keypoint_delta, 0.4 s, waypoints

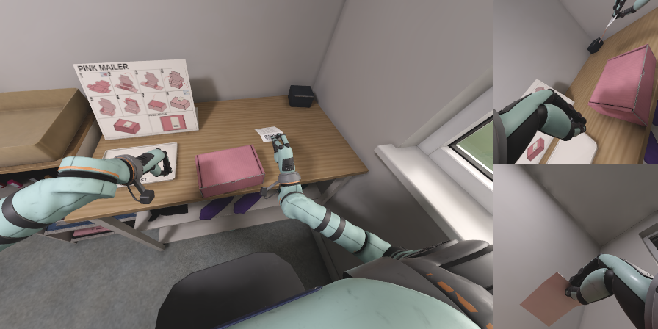R 100 365 371, -23 8 97, 2 -100 9, 0, tips 12 33 104, 18 40 105, 3 42 104. L -216 402 269, 4 98 19, -23 20 -95, 0, tips 11 -33 104, 18 -40 105, 4 -41 105. Base. Camera 1368, 3 80 59, 100 -3 0

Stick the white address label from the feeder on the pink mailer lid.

R419528459495499500497499500t502513495i499493497m501494497 L558515568504501498512498505t501496499i500500499m500500499 B500500500
